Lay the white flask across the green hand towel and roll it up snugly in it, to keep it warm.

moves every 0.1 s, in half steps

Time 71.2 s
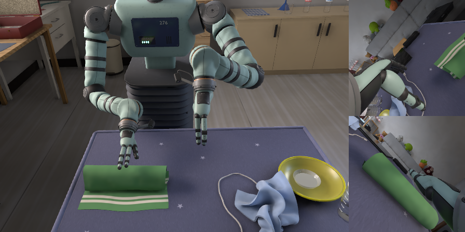C532 R459652418498588453497453412025t547587563i522621581m504629585e411633514 L515613410499600498504502600081t513511603i518411604m503410605e567602478

R499518519
R501524518501500497500
R501526509
R499518494
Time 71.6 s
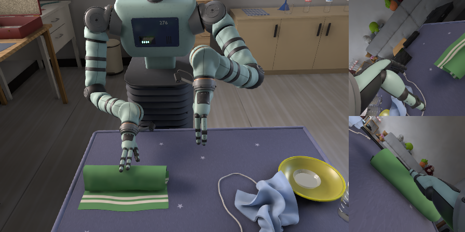C532 R460657421499588453496453412025t547587563i522621581m504629585e411635517 L516613410499600498504502600081t513511603i518411604m503410605e567602478

R498508480
R499502462
R499500445i500499501e505476449
R496496437
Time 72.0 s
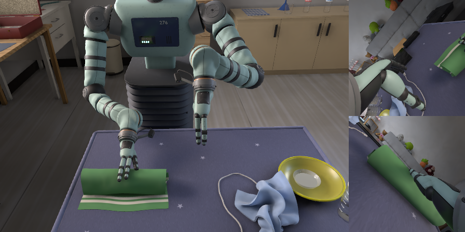C532 R459658411499588453496453412024t546588562i522621581m504629585e412632511 L516613410499600498504502600081t513511603i518411604m503410605e567602478

R496498436
R498498436
R497498435
R496500436
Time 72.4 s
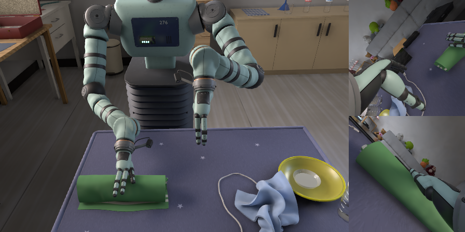C532 R459657396499588453496453412024t546588561i522620582m504629585e416625499 L516613410500600498504502600081t513511603i518411604m503410605e567602478

R496500436t501498502
R497502439t501498503
R498502444
R497504454
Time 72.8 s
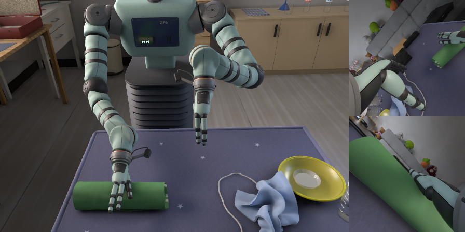C532 R458657383499589453496454412025t547587563i522620582m504629585e422616488 L516613410499600498504502600081t513511603i518411604m503410605e567602478

R496504465499500503500
R497504474
R495504480
R496502489
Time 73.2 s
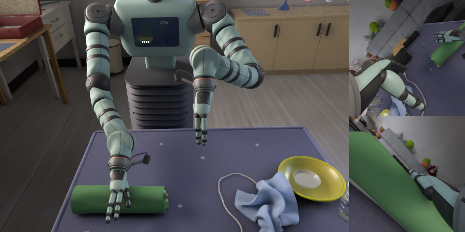C532 R458657377499589454496454411025t547587564i522620582m504629585e427609482 L516613410499600498504502600081t513511603i518411604m503410605e567602478

R496498498t500500499
R497496502
R498492504t500501499
R499488505
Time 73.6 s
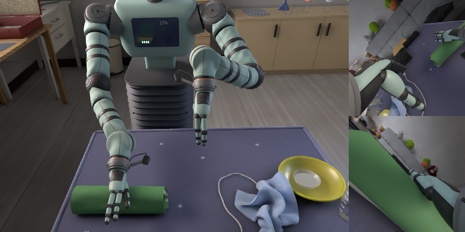C532 R458656376499589454496454411025t547587563i522620582m504629585e428608481 L515613409499600498504502600081t513511603i518411604m503410605e567602478

R499484505
R499476505
R499468505
R499460510e478500499
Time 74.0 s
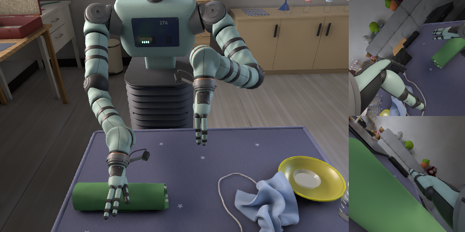C532 R458652376498588453496453412025t547587563i522620582m504629585e425609482 L516613410499600498504502600081t513511603i518411604m503410605e567602478

R499454519
R500454539
R502452564
R501450582
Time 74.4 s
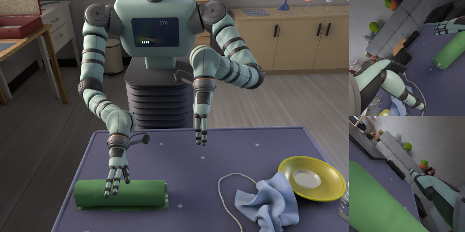C532 R458641387499588453496453412025t547587563i522620582m504629585e417615488 L516613410499600498504502600081t513511603i518411604m503410605e567602478

R503452593
R502452596e479542551
R502452596
R502454596
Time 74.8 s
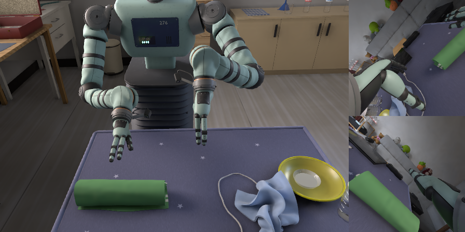C532 R459631407499588453497453412025t547587563i522620582m504629585e412626500 L516613410499600498504502600081t513511603i518411604m503410605e567602478

R503452597
R503456586e496518532
R502466568e486506515
R502480543e493502508
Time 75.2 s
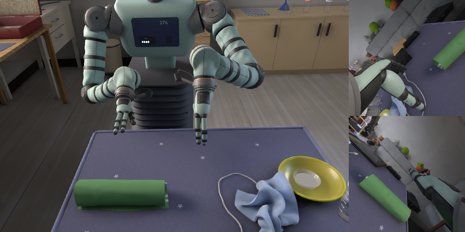C532 R459623424499588453496453412025t547587563i522620582m504629585e411631508 L516613410499600498504502600081t513511603i518411604m503410605e567602478

hold
hold
hold
R500516484
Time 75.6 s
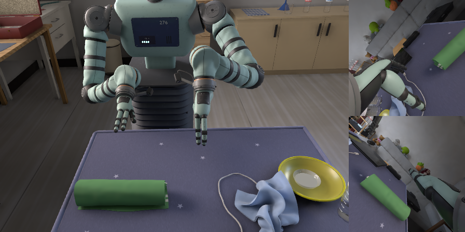C532 R460623425499588453496453412025t547587563i522620582m504629585e411631509 L516613410499600498504502600081t513511603i518411604m503410605e567602478

R498540464
R496560449
R497572439
R497576435e493480467
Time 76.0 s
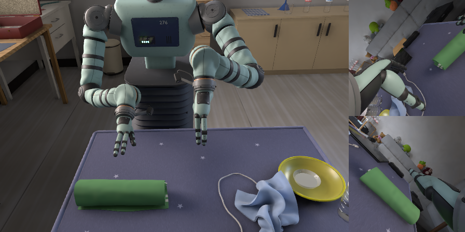C532 R459636414498589454496453412025t547587563i522620582m504629585e410629506 L515613410500600498504502600081t513511603i518411604m503410605e567602478

R496576440500498500500e496478465
R497572458e503486477
R499564478e508494491
R499550494e508500498
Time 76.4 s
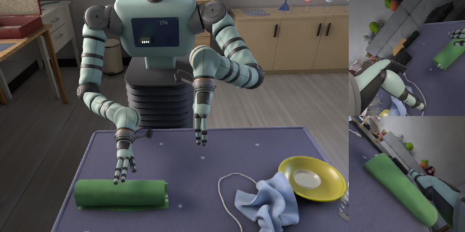C532 R459652404498589454497454411025t547587563i522620582m504629585e410626501 L515613409500600498504502600081t513511603i518411604m503410605e567602478

R499534498e506500499
R499522491e508496491
R500510479e510488481
R499502462e515478466
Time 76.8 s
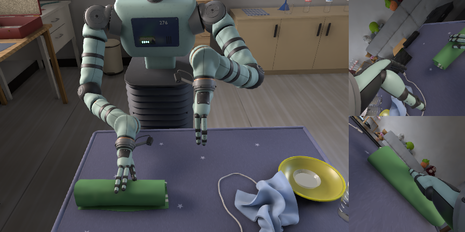C532 R459658400498588453497453412024t547588562i522620582m504629585e412625500 L516613410499600498504502600081t513511603i518411604m503410605e567602478

R497496446e521468456
R496496445e525466456
R497498451e527466459
R499498462e524470466
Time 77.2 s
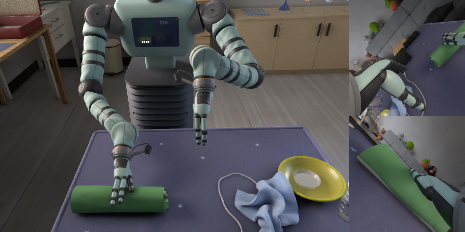C532 R459658390499588453497453412024t547588561i522620582m504629585e416618491 L516613410499600498504502600081t513511603i518411604m503410605e567602478

R498498471t500498503
R497498479
R498496485t500498503
R499496494
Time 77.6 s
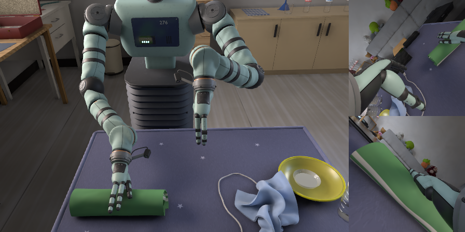C532 R458657384499588453497453412024t546587562i522620582m504629585e419614487 L516613410499600498504502600081t513511603i518411604m503410605e567602478

R499496498
R498492501t501499502
R499488503
R499484503
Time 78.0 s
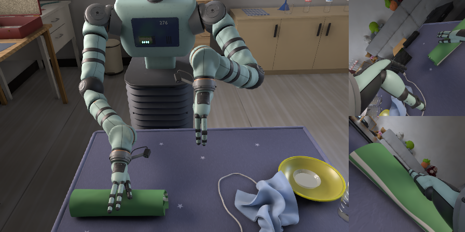C532 R458656384498589454497454411026t547586564i522620582m504629585e419614486 L516613409499600498504502600081t513511603i518411604m503410605e567602478

R499480503t500501499
R499472503
R501462506
R500454516t501500499
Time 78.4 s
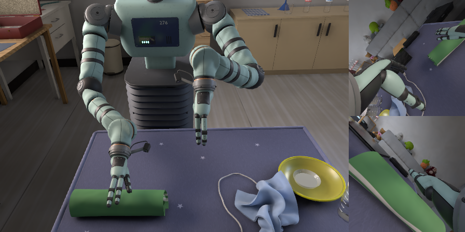C532 R458650384498589454497454411025t547587563i522620582m504629585e417614486 L516613410499600498504502600081t513511603i518411604m503410605e567602478

R499450531t501500499
R500448553t500500499
R501444573e469528534
R500442585e472530539
